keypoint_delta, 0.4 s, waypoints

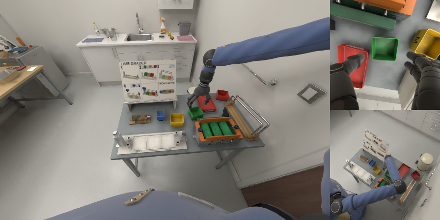R 253 605 609, 0 100 1, -97 0 -24, 113, tips 0 -68 177, 15 67 178, -15 67 178. Base. Head 6 48. Camera 744, 0 74 67, 100 0 0

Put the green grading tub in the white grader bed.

R506502482505500500497500498t500500500i500500500m500500500 B500500500 E500500
